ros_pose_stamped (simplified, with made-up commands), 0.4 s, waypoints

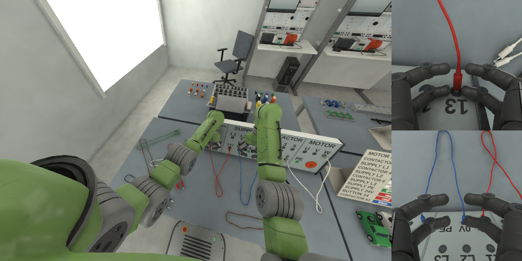R 506 -164 1056, -18 0 -98, 0 100 0, 19, tips 18 -18 131, 18 18 131, -18 18 130, -18 -17 131. L 590 40 922, -7 0 -100, -5 100 0, 18, tips 18 18 132, 18 -16 131, -18 -16 131, -18 15 130. Base. Head 14 50. Camera 107 18 1660, 62 16 -77, 25 -97 0
right_pose: {position: {x: 0.5057, y: -0.1635, z: 1.0564}, orientation: {x: -0.001, y: -0.996, z: 0.001, w: 0.089}}
right_gripper: {position: 0.0191}
right_thumb: {thumb_x: 0.0184, thumb_y: -0.0176, thumb_z: 0.1311}
right_index: {index_x: 0.0184, index_y: 0.0175, index_z: 0.1309}
right_middle: {middle_x: -0.0184, middle_y: 0.0180, middle_z: 0.1304}
right_ring: {ring_x: -0.0184, ring_y: -0.0173, ring_z: 0.1305}
left_pose: {position: {x: 0.5896, y: 0.0404, z: 0.9219}, orientation: {x: 0.024, y: -0.999, z: 0.001, w: 0.037}}
left_gripper: {position: 0.0183}
left_thumb: {thumb_x: 0.0184, thumb_y: 0.0180, thumb_z: 0.1315}
left_index: {index_x: 0.0184, index_y: -0.0163, index_z: 0.1306}
left_middle: {middle_x: -0.0184, middle_y: -0.0165, middle_z: 0.1307}
left_ring: {ring_x: -0.0184, ring_y: 0.0147, ring_z: 0.1301}
base: {forward: 0.0000, left: 0.0000, turn_left: 0.000}
head: {pan: 0.252, tilt: 0.875}

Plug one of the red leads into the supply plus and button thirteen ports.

right_pose: {position: {x: 0.5065, y: -0.1638, z: 1.0561}, orientation: {x: -0.001, y: -0.996, z: 0.001, w: 0.090}}
right_gripper: {position: 0.0190}
right_index: {index_x: 0.0184, index_y: 0.0174, index_z: 0.1309}
right_middle: {middle_x: -0.0184, middle_y: 0.0190, middle_z: 0.1303}
right_ring: {ring_x: -0.0184, ring_y: -0.0172, ring_z: 0.1306}
left_pose: {position: {x: 0.5905, y: 0.0408, z: 0.9242}, orientation: {x: 0.022, y: -0.999, z: 0.001, w: 0.036}}
left_gripper: {position: 0.0219}
left_thumb: {thumb_x: 0.0184, thumb_y: 0.0188, thumb_z: 0.1308}
left_index: {index_x: 0.0184, index_y: -0.0191, index_z: 0.1308}
left_middle: {middle_x: -0.0184, middle_y: -0.0185, middle_z: 0.1307}
left_ring: {ring_x: -0.0184, ring_y: 0.0217, ring_z: 0.1301}
base: {forward: 0.0001, left: 0.0000, turn_left: 0.000}
